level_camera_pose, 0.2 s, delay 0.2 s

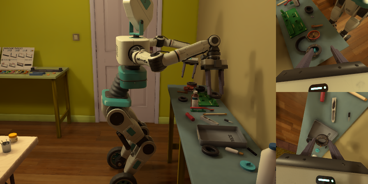R 394 394 1265, 4 94 -35, 96 5 26, 57. L 416 523 2123, -24 82 -52, -91 0 42, 76. Base. Camera 608, 0 30 95, 100 -1 0
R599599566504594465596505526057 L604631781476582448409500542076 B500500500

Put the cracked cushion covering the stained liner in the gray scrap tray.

R598620555504592460599501512052
